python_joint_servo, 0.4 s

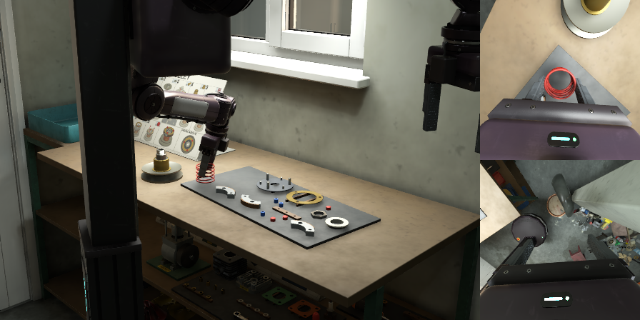R joints 147 4 125 116 31 36 148, 343 -495 1227, 0 0 -100, 0 -100 0, 110. L joints -15 4 29 89 31 -84 87, 242 491 859, -21 15 -96, 56 83 0, 57. Torso joints 940. Base. Camera -236 -1201 1466, 31 90 -31, 94 -33 0
right.servo_j([2.561, 0.073, 2.181, 2.026, 0.540, 0.630, 2.589])
right.gripper.move(0.110)
left.servo_j([-0.256, 0.064, 0.513, 1.552, 0.535, -1.459, 1.515])
left.gripper.move(0.057)
torso.move(0.940)
base.move(0.000, 0.000, 0.000)

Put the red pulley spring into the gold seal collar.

left.servo_j([-0.264, 0.070, 0.506, 1.570, 0.543, -1.478, 1.516])
left.gripper.move(0.047)
